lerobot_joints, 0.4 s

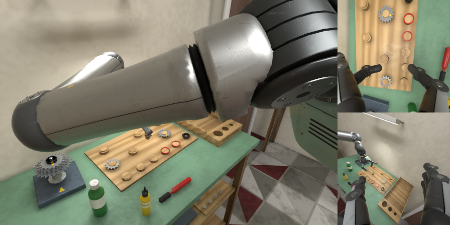R joints 40 52 -4 133 -66 1 164, 513 -111 537, 51 81 -28, 85 -43 31, 126, tips 0 -75 145, 23 74 147, 0 74 147, -23 74 147. L joints 37 63 -39 101 -75 -16 140, 536 350 156, 27 -21 -94, -87 -47 -14, 55, tips 0 41 140, 23 -103 129, 0 -32 132, -23 -102 130. Torso joints 860. Base. Camera -116 427 603, 84 -24 -49, -27 -96 2
{"right_j1.pos": 40.2, "right_j2.pos": 51.7, "right_j3.pos": -4.2, "right_j4.pos": 133.2, "right_j5.pos": -65.8, "right_j6.pos": 1.4, "right_j7.pos": 164.3, "right_grip.pos": 100, "right_thumb_x.pos": 0.0, "right_thumb_y.pos": -75.3, "right_thumb_z.pos": 145.1, "right_index_x.pos": 23.0, "right_index_y.pos": 73.6, "right_index_z.pos": 146.7, "right_middle_x.pos": 0.0, "right_middle_y.pos": 73.6, "right_middle_z.pos": 146.7, "right_ring_x.pos": -23.0, "right_ring_y.pos": 73.6, "right_ring_z.pos": 146.7, "left_j1.pos": 37.4, "left_j2.pos": 62.9, "left_j3.pos": -39.2, "left_j4.pos": 101.2, "left_j5.pos": -75.2, "left_j6.pos": -16.4, "left_j7.pos": 140.0, "left_grip.pos": 44, "left_thumb_x.pos": 0.0, "left_thumb_y.pos": 40.8, "left_thumb_z.pos": 139.9, "left_index_x.pos": 23.0, "left_index_y.pos": -103.0, "left_index_z.pos": 128.8, "left_middle_x.pos": 0.0, "left_middle_y.pos": -32.2, "left_middle_z.pos": 131.7, "left_ring_x.pos": -23.0, "left_ring_y.pos": -102.1, "left_ring_z.pos": 129.5, "t1.pos": 859.7, "forward.pos": 0.0, "left.pos": 0.0, "turn_left.pos": 0.0}

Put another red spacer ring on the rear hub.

{"right_j1.pos": 40.1, "right_j2.pos": 51.8, "right_j3.pos": -4.1, "right_j4.pos": 133.4, "right_j5.pos": -65.7, "right_j6.pos": 1.5, "right_j7.pos": 164.4, "right_grip.pos": 100, "right_thumb_x.pos": 0.0, "right_thumb_y.pos": -75.3, "right_thumb_z.pos": 145.1, "right_index_x.pos": 23.0, "right_index_y.pos": 73.6, "right_index_z.pos": 146.8, "right_middle_x.pos": 0.0, "right_middle_y.pos": 73.6, "right_middle_z.pos": 146.8, "right_ring_x.pos": -23.0, "right_ring_y.pos": 73.6, "right_ring_z.pos": 146.8, "left_j1.pos": 57.9, "left_j2.pos": 46.7, "left_j3.pos": -66.7, "left_j4.pos": 90.0, "left_j5.pos": -80.5, "left_j6.pos": -21.2, "left_j7.pos": 150.0, "left_grip.pos": 38, "left_thumb_x.pos": 0.0, "left_thumb_y.pos": 34.4, "left_thumb_z.pos": 129.3, "left_index_x.pos": 23.0, "left_index_y.pos": -103.1, "left_index_z.pos": 129.0, "left_middle_x.pos": 0.0, "left_middle_y.pos": -31.5, "left_middle_z.pos": 131.0, "left_ring_x.pos": -23.0, "left_ring_y.pos": -102.4, "left_ring_z.pos": 129.3, "t1.pos": 859.6, "forward.pos": 0.1, "left.pos": 0.0, "turn_left.pos": 0.0}
